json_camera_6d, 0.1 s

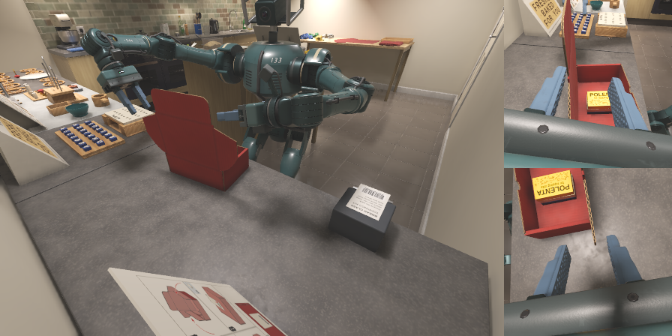R -358 -193 720, 48 84 26, -46 50 -74, 44. L -57 -136 580, -81 -8 58, 57 -30 76, 51. Base. Camera 480, -1 -82 -58
{"right": {"position": [-0.358, -0.193, 0.720], "rotation": [0.747, -0.232, -0.623, -0.460, 0.496, -0.736], "gripper": 0.044}, "left": {"position": [-0.057, -0.136, 0.580], "rotation": [-0.109, -0.951, -0.289, 0.574, -0.298, 0.763], "gripper": 0.051}, "base": [0.000, 0.000, 0.000]}

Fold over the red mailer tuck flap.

{"right": {"position": [-0.362, -0.191, 0.716], "rotation": [0.719, -0.221, -0.659, -0.494, 0.504, -0.708], "gripper": 0.044}, "left": {"position": [-0.075, -0.137, 0.561], "rotation": [-0.024, -0.834, -0.552, 0.502, -0.487, 0.715], "gripper": 0.051}, "base": [0.000, 0.000, 0.000]}
